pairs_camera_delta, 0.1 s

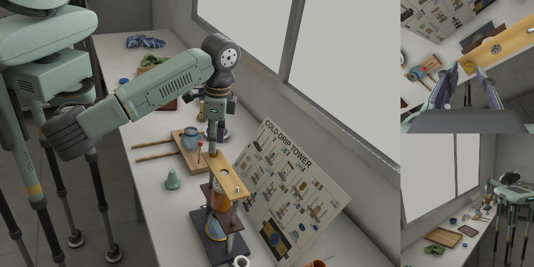R 36 22 834, -3 82 58, -20 56 -80, 40. Base. Camera 785, 4 -82 -57

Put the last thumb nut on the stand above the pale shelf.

position x=+11 y=-25 z=+21 rotation rx=-0.8 ry=+3.2 rz=+0.6 grip=-1 | base forward=+0 left=+0 turn_left=+0.0
